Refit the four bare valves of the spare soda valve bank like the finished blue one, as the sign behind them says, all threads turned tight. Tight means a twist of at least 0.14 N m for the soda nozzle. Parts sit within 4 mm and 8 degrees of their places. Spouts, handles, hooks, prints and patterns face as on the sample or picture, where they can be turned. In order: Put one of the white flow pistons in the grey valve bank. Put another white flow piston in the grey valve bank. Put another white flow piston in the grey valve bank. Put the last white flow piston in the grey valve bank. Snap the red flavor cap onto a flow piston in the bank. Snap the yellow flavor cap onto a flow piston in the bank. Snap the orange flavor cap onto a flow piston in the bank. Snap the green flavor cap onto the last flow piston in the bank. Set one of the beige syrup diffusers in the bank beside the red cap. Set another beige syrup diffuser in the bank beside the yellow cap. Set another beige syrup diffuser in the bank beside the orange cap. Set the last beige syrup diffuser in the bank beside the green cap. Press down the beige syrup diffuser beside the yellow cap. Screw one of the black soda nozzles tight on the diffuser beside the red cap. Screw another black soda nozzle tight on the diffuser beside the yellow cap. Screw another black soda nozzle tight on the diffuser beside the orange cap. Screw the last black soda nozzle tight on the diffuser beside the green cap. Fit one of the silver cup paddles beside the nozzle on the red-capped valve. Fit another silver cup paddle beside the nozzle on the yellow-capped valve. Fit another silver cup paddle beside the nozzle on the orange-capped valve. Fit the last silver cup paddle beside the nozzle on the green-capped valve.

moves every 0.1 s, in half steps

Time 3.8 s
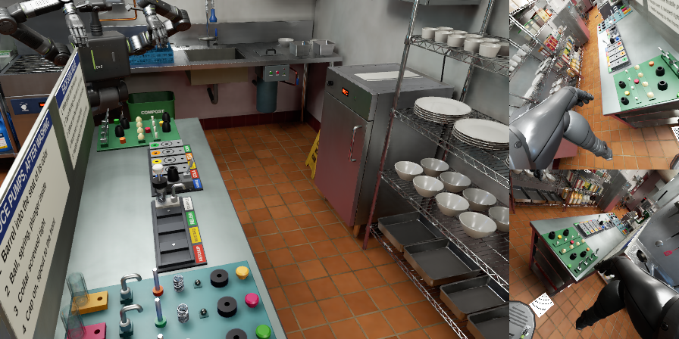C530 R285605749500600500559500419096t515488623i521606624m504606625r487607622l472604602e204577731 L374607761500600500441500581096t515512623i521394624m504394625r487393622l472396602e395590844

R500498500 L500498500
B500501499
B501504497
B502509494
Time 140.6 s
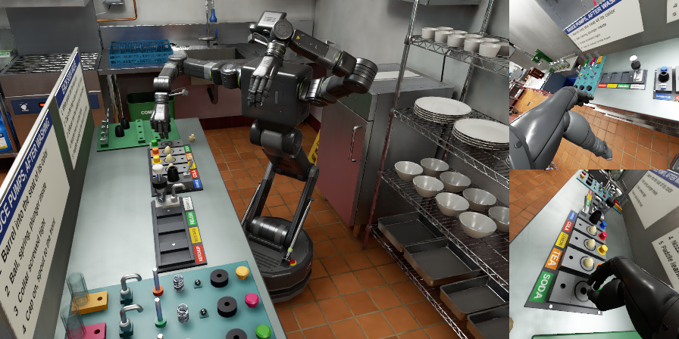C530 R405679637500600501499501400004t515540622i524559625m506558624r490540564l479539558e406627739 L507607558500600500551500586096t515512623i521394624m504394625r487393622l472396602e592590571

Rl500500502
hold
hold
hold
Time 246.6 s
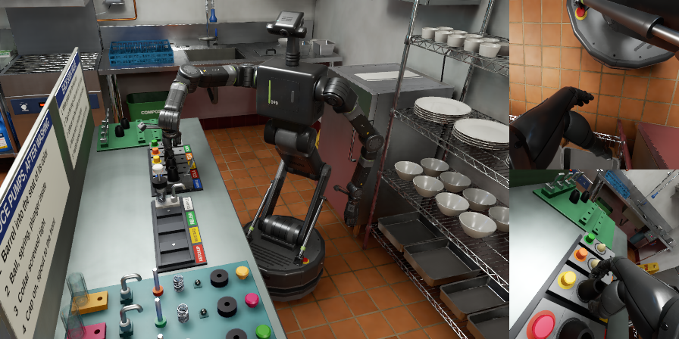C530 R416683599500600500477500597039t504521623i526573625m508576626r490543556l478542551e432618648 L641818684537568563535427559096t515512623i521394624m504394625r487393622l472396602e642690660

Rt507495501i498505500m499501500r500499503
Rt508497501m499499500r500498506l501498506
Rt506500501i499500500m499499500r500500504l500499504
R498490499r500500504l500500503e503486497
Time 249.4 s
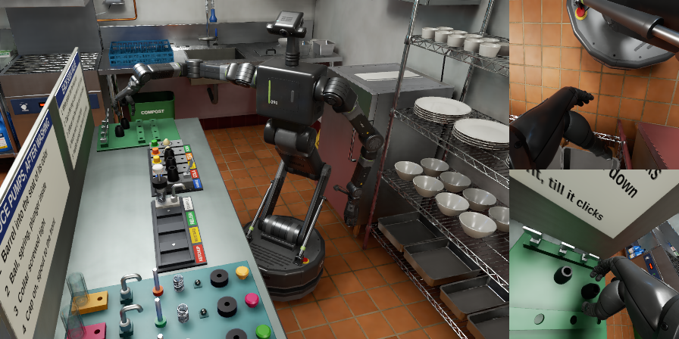C530 R346674689501600500400501501051t515514624i524580625m507580626r490540566l479540559e425634746 L641818684537568563535427559096t515512623i521394624m504394625r487393622l472396602e642690660

R469526539501470503500
R485520519499480502500
R496510505
R501502498502498501500
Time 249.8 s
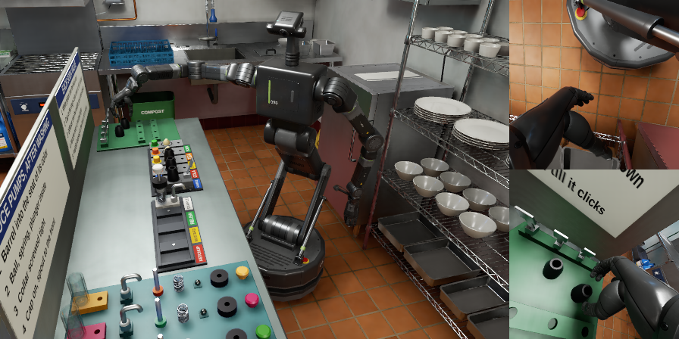C530 R340679697500600499401500483051t515514624i524580625m507580626r490540566l479540559e427636748 L641818684537568563535427559096t515512623i521394624m504394625r487393622l472396602e642690660

hold
hold
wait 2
R502496496
R502496495
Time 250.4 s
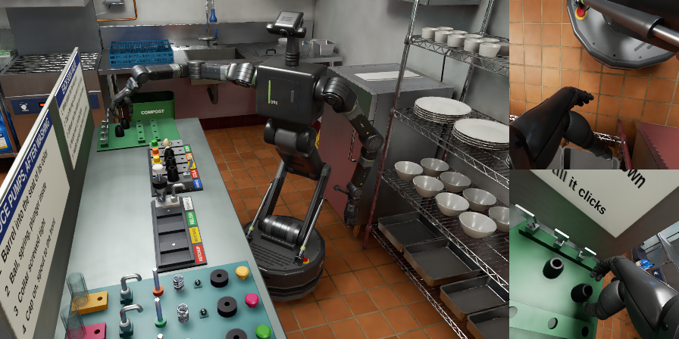C530 R341679696500600500401500483051t515514624i524580625m507580626r490540566l479540559e427636748 L641818684537568563535427559096t515512623i521394624m504394625r487393622l472396602e642690660

hold
hold
hold
R496526498
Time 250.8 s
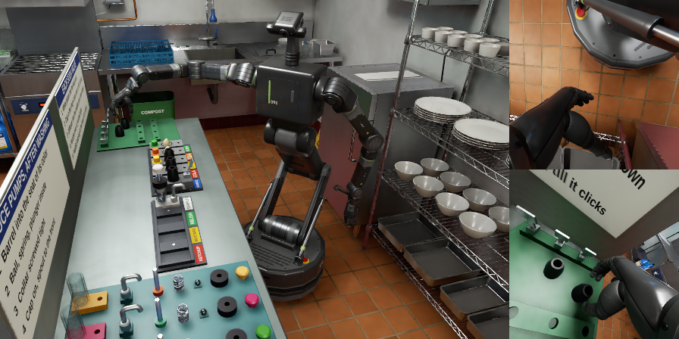C530 R341679696500600500401500483051t515514624i524580625m507580626r490540566l479540559e427636748 L641818684537568563535427559096t515512623i521394624m504394625r487393622l472396602e642690660

R496550500
R496556500
R499544497t500503500i500497500m500497500
R502524496t500509500i500492500m500491500
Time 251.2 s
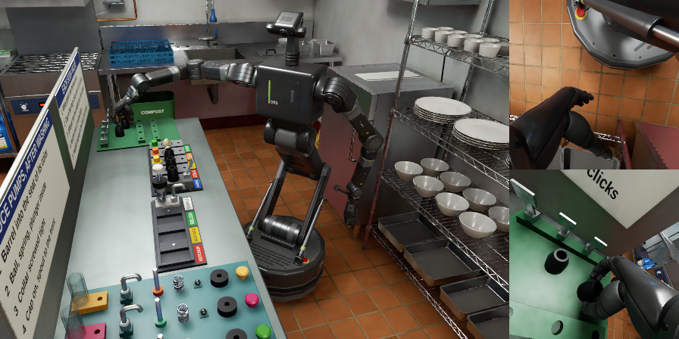C530 R340690696500600500401500483050t515514624i524579625m507579626r490540566l479540559e427636747 L641818684537568563535427559096t515512623i521394624m504394625r487393622l472396602e642690660

Rt500512500i500488500m500487500
Rt500504500i500495500m500495500
Rt501508498i499497499m500497498r500500499
Rt502522494i499493498m499492496r500500497l500500498
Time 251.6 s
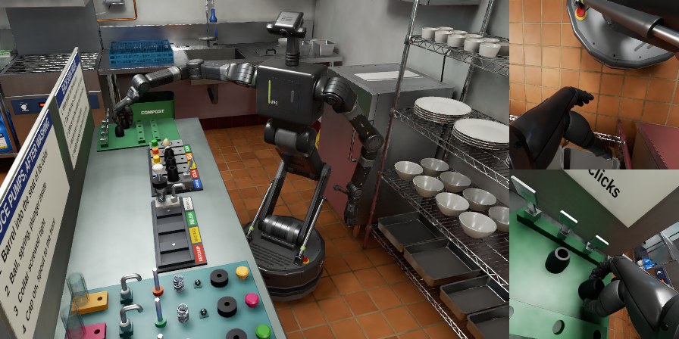C530 R340691696500600500401500483035t515521624i524572625m507572625r490540566l479540559e427636748 L641818684537568563535427559096t515512623i521394624m504394625r487393622l472396602e642690660

Rt503532489i498486496m499486494
Rr500500497l501500497
R501496498t502530490i498483496m500484495r500500497
R501484498500496500500r500500497l501501498
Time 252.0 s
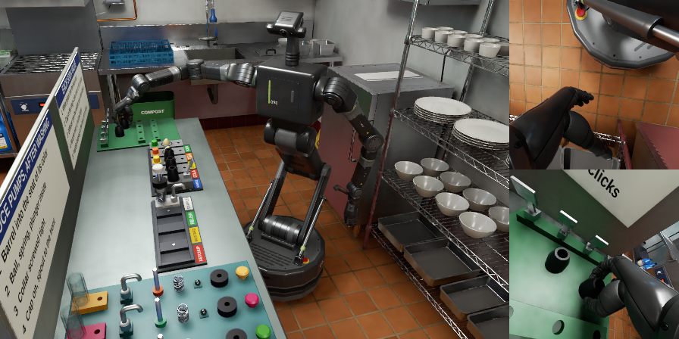C530 R340690697500600500401500483033t515524624i523572625m506571625r490540562l479540556e427636748 L641818684537568563535427559096t515512623i521394624m504394625r487393622l472396602e642690660

R502470495500488500500r500500497l500500498
R513456482500468500500
R526450468500452500500r500501497l500500498
R543452449500444500500e507512508
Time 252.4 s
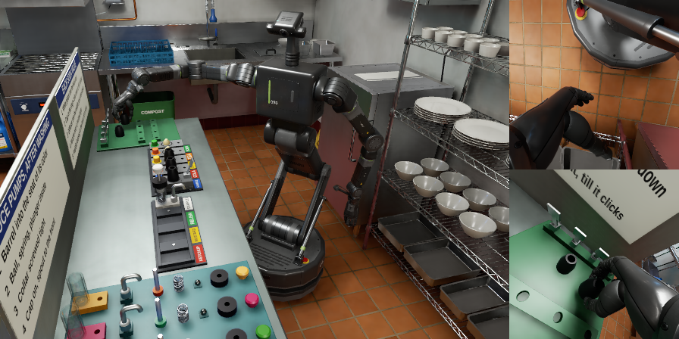C530 R343682692500600500409500459033t515523624i524572625m506571625r490541558l479540553e428636749 L641818684537568563535427559096t515512623i521394624m504394625r487393622l472396602e642690660

R559456434500440500500e505512504
R566462422498440499500r499501498l500501498e500504500
R569472421501442498500e496502494
R572478419501442498500e492496490
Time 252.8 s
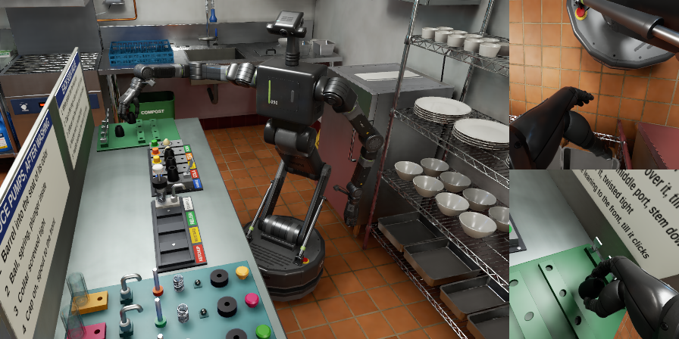C530 R357675677500600501434500425033t515523624i524572625m506571625r490542556l478541551e428638749 L641818684537568563535427559096t515512623i521394624m504394625r487393622l472396602e642691660

R573478417498442499500r500502499l500501499
R573484417498440499500
R573486417500440500500
R573490417500442500500
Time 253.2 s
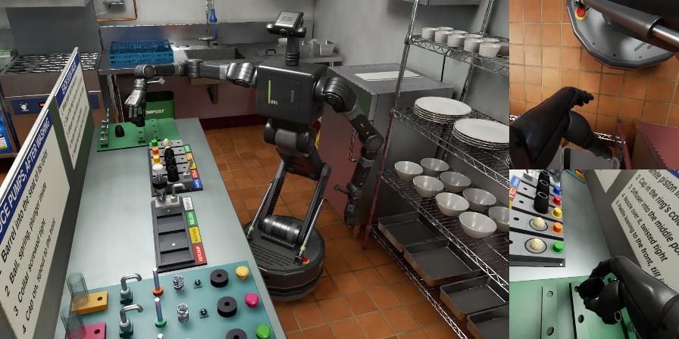C530 R373672660499600500472500404033t515523624i524572625m506571625r490543556l478542550e425634745 L641818684537568563535427559096t515512623i521394624m504394625r487393622l472396602e642690660

R574492415501442498500
R571492416499442497500
R573494417498442499500
R572496419498444499500
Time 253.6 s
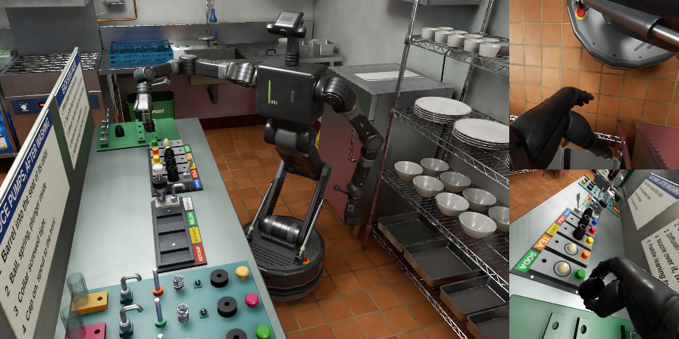C530 R388671643500600500514500401033t515523624i524572625m506571625r490543556l478542550e419626735 L641818684537568563535427559096t515512623i521394624m504394625r487393622l472396602e642690660

R573498417500442500500e477458430
R573500417500442500500e477454419
R570500418500442500500e482460415
R567506425501442498500e485476412
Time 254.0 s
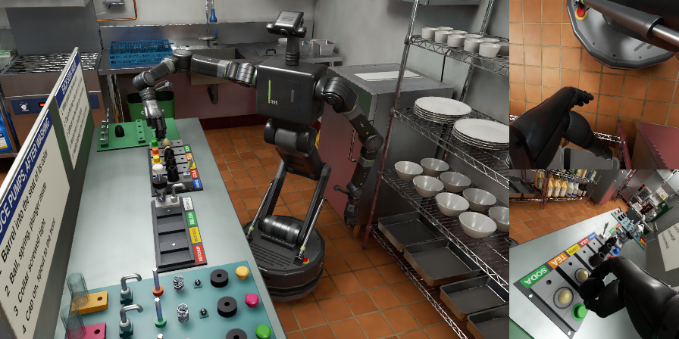C530 R403671626500600501553501415033t515523624i524572625m506571625r490543556l478542550e414618718 L641818684537568563535427559096t515512623i521394624m504394625r487393622l472396602e642690660

R558510432498444499500e490484412
R539518452498454499500e495490429
R523522473500468500500e497504454
R509516489500484500500e498506479
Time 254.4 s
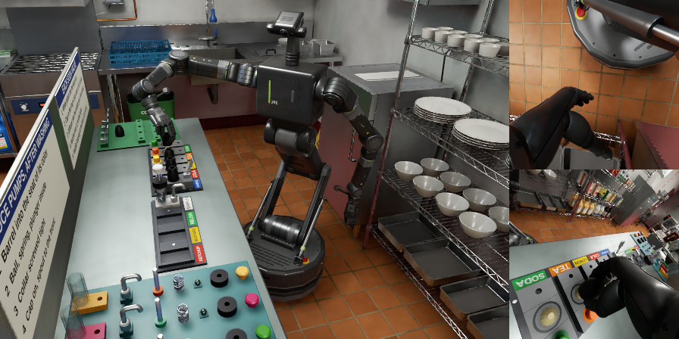C530 R411675618500600500576500435033t515523624i524572625m506571625r490543556l478542550e413616703 L641818684537568563535427559096t515512623i521394624m504394625r487393622l472396602e642690660

hold
hold
R499498497
hold
R496502498
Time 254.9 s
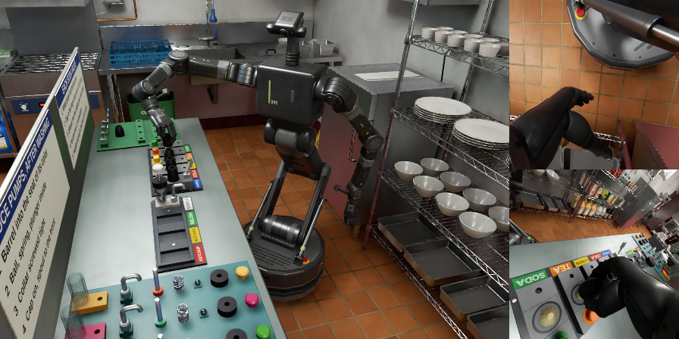C530 R411675618500600500576500435033t515523624i524572625m506571625r490543556l478542550e413616702 L641818684537568563535427559096t515512623i521394624m504394625r487393622l472396602e642690660

R495506502
R495518502
R498528499t501530490
R501532498
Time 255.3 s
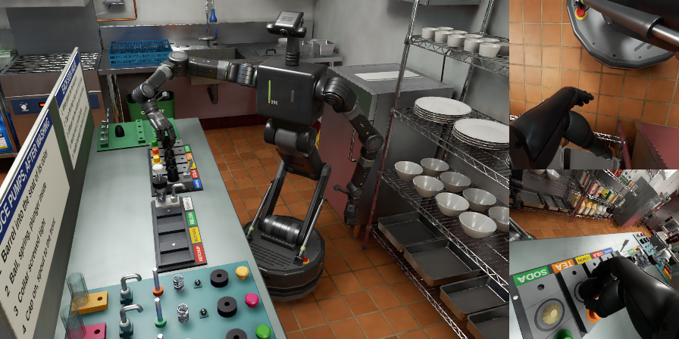C530 R410680618500600500576500435033t514523624i524572625m506571625r490543556l478542550e413618702 L641818684537568563535427559096t515512623i521394624m504394625r487393622l472396602e642690660

R501526498500506500500e497520507
R501516498500542500500e500516539
R500506500502580501500e505498566
R502498501500590500500
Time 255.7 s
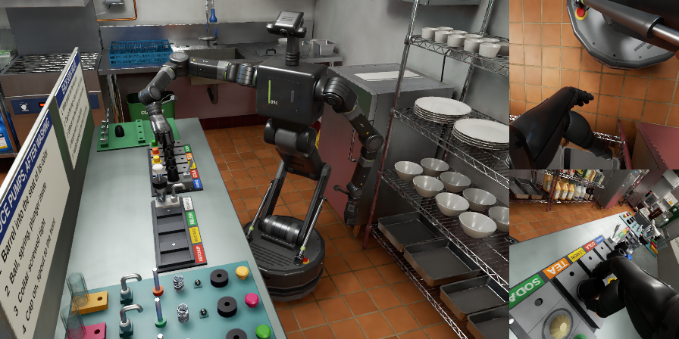C530 R410683618500600501555501417033t513524624i524572625m507571625r490543556l478542550e413620709 L641818684537568563535427559096t515512623i521394624m504394625r487393622l472396602e642690660

R502498501500582500500
R500498500500576500500
R502498501502574501500t505530490
R503498499502572501500e502508519
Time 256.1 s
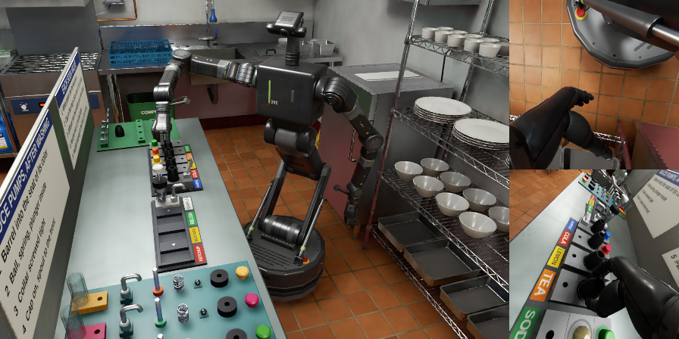C530 R411683618500600500502500400033t512524624i524572625m507572626r490543556l478542550e414618718 L641818684537568563535427559096t515512623i521394624m504394625r487393622l472396602e642690660

R503498499502570501500e499522508
R502498501502576501500
R503498499502582501500t506530490m499483494
R503498499501588503500
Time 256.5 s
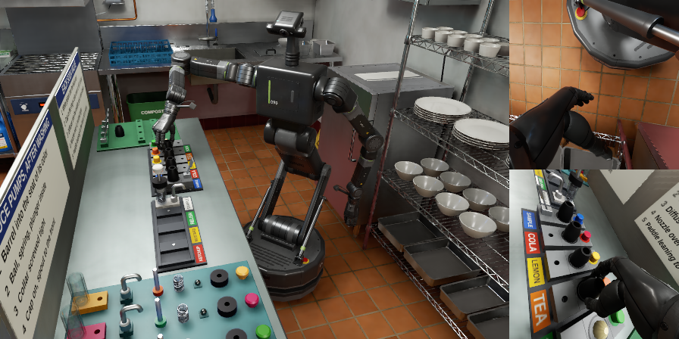C530 R411683618501600500451500413033t513524624i524572625m506572626r490543556l478542550e414621717 L641818684537568563535427559096t515512623i521394624m504394625r487393622l472396602e642690660

R503498497501598503500
R502496496502606501500
R502496496502610501500
R502496496504612502500
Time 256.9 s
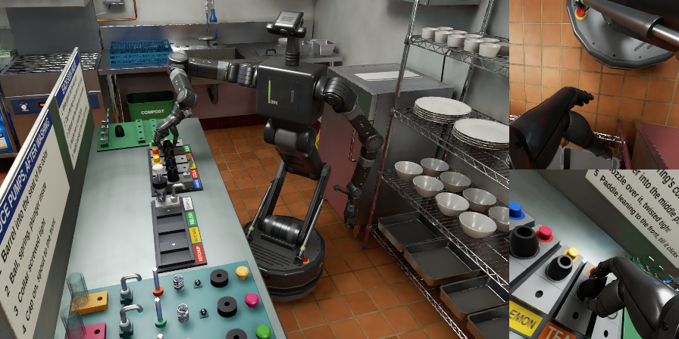C530 R411683618500600499402500478033t515524624i524572625m506571625r490543556l478542550e413618701 L641818684537568563535427559096t515512623i521394624m504394625r487393622l472396602e642690660

R501494494504612502500e512488387
R501494494502610501500
R500494496502612501500e523490407
R500494496502610501500e527480416
